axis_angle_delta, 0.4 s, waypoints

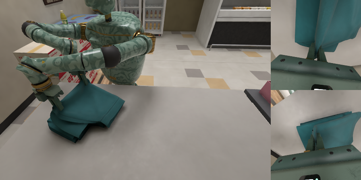R 408 1 931, -2 14 -99, -15 98 14, 8. L 606 34 931, -2 14 -99, -16 98 14, 10. Base. Camera 798 555 1387, -66 -37 -65, -48 88 -2

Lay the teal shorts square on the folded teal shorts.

right position: 0.1 -1.7 -1.3; rotation: 1.00 0.02 0.01 0.8; gripper: 0.6
left position: 0.2 -1.7 -1.2; rotation: 0.90 0.43 0.07 0.7; gripper: 0.5
base: 0.0 0.0 0.0
